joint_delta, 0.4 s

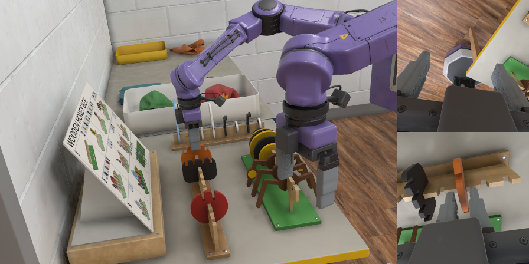R joints 113 56 47 81 -49 -83 59, 554 -413 125, 0 0 -100, -32 -95 0, 21. L joints 137 6 26 72 1 -84 48, 591 140 288, 0 0 -100, 0 -100 0, 94. Torso joints 713. Base. Camera 982 625 688, -36 -83 -42, -90 43 -10

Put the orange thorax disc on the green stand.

R488497497498489521494500 B500500500
